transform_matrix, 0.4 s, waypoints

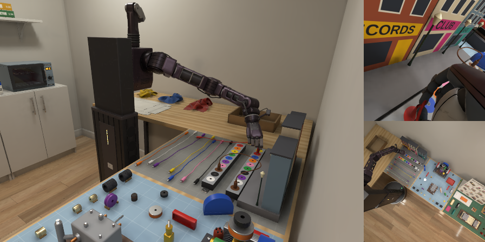R 101 -722 53, 9 -15 -98, -87 -50 0, 0, tips 14 30 91, 17 45 92, 5 36 54, -8 33 48, -18 34 44. Base. Camera -793 -968 490, 75 56 -35, 61 -79 3
matrix: 0.487 -0.869 0.090 0.101 -0.855 -0.495 -0.154 -0.722 0.179 -0.002 -0.984 0.053; gripper: 0.000; thumb: 0.014 0.030 0.091; index: 0.017 0.045 0.092; middle: 0.005 0.036 0.054; ring: -0.008 0.033 0.048; little: -0.018 0.034 0.044
base: 0.000 0.000 0.000

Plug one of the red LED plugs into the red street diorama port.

matrix: 0.487 -0.868 0.091 0.101 -0.856 -0.496 -0.148 -0.721 0.174 -0.006 -0.985 0.035; thumb: 0.015 0.038 0.087; index: 0.017 0.037 0.087; middle: 0.005 0.037 0.053; ring: -0.008 0.034 0.048; little: -0.018 0.034 0.043
